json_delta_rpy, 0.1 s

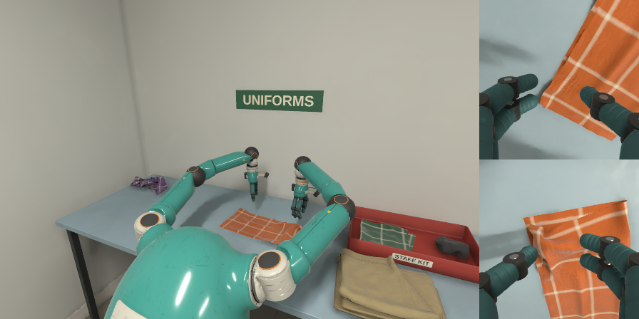R 611 -157 118, 0 0 -100, -99 14 0, 42, tips 0 -31 145, 12 29 146, -12 29 147. L 676 114 117, 8 0 -100, -91 -40 -7, 42, tips 0 30 146, 12 -29 147, -12 -29 146. Base. Camera -442 -447 735, 82 47 -32, 49 -87 -3

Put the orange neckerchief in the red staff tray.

{"right": {"position": {"x": -7.7, "y": 7.3, "z": -0.9}, "rotation": {"roll": -0.1, "pitch": -0.1, "yaw": -3.3}}, "left": {"position": {"x": -1.1, "y": -5.4, "z": -0.6}, "rotation": {"roll": -0.2, "pitch": 0.2, "yaw": 2.9}, "grip": 0.33}}
